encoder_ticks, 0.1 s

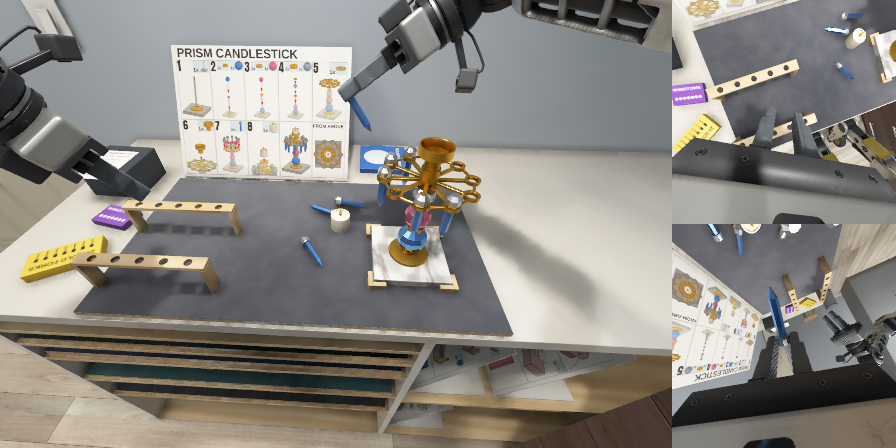R joints 108 23 -101 63 -30 65 130, 547 10 274, -3 79 -62, -98 9 16, 18. L joints 79 80 -59 122 -85 84 11, 407 296 191, 36 -22 -90, -52 -85 0, 24. Torso joints 334. Base. Head 3 44. Camera 122 5 411, 72 4 -69, 6 -100 0
3282,2309,902,2767,1710,2785,3532,18,2949,2961,1380,3434,1080,3000,2168,24,334,0,0,2048,2085,2547

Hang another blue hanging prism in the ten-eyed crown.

3224,2406,981,2781,1775,2839,3411,9,2949,2960,1380,3434,1079,3001,2169,24,334,0,0,2048,2085,2548
